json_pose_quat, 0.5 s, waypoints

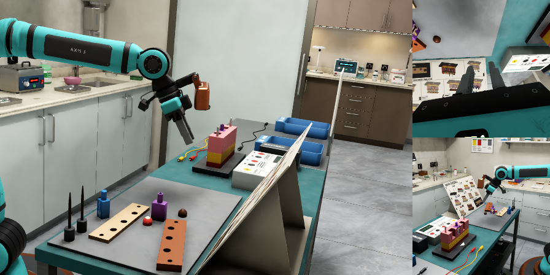R 546 248 178, 44 20 -87, -40 91 1, 31. Camera 1084 -755 480, -42 87 -25, 88 46 10
{"arm": {"position": [0.546, 0.248, 0.178], "rotation": [0.246, -0.199, 0.947, 0.055], "gripper": 0.031}}

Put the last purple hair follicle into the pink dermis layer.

{"arm": {"position": [0.574, 0.069, 0.144], "rotation": [0.250, -0.065, 0.966, 0.017]}}
